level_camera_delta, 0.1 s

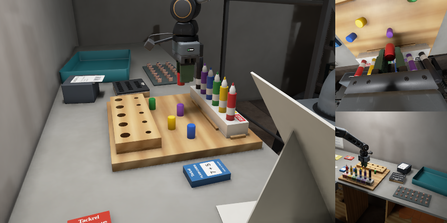R 46 239 763, -1 100 0, -23 0 97, 21. Base. Camera 386, -1 42 91, 100 2 0

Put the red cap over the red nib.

R537477466500500499479 B500500500
